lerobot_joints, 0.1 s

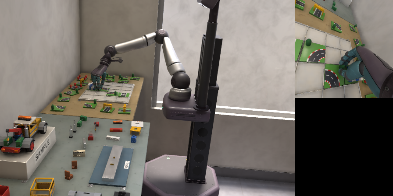R joints 59 49 73 94 -15 48 -57, 552 17 38, 1 4 -100, 46 89 4, 12, tips 15 33 124, 24 58 125, 6 61 125, -10 41 60, -22 40 54. Torso joints 493. Base. Camera 196 1762 623, 3 -94 -34, -100 -6 6
{"j1.pos": 58.8, "j2.pos": 49.5, "j3.pos": 72.5, "j4.pos": 93.8, "j5.pos": -15.2, "j6.pos": 47.7, "j7.pos": -57.3, "grip.pos": 12, "thumb_x.pos": 15.2, "thumb_y.pos": 33.0, "thumb_z.pos": 124.2, "index_x.pos": 24.2, "index_y.pos": 58.2, "index_z.pos": 125.1, "middle_x.pos": 6.5, "middle_y.pos": 60.8, "middle_z.pos": 125.0, "ring_x.pos": -10.0, "ring_y.pos": 41.2, "ring_z.pos": 59.7, "little_x.pos": -21.7, "little_y.pos": 40.5, "little_z.pos": 54.2, "t1.pos": 492.7, "forward.pos": 0.0, "left.pos": 0.0, "turn_left.pos": 0.0}

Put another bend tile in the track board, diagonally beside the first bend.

{"j1.pos": 58.8, "j2.pos": 49.4, "j3.pos": 72.6, "j4.pos": 93.9, "j5.pos": -15.1, "j6.pos": 47.6, "j7.pos": -57.4, "grip.pos": 19, "thumb_x.pos": 15.2, "thumb_y.pos": 30.2, "thumb_z.pos": 124.3, "index_x.pos": 24.3, "index_y.pos": 62.9, "index_z.pos": 125.2, "middle_x.pos": 6.5, "middle_y.pos": 64.1, "middle_z.pos": 125.2, "ring_x.pos": -10.1, "ring_y.pos": 41.5, "ring_z.pos": 59.8, "little_x.pos": -21.0, "little_y.pos": 40.4, "little_z.pos": 55.0, "t1.pos": 492.7, "forward.pos": 0.0, "left.pos": -0.1, "turn_left.pos": 0.0}
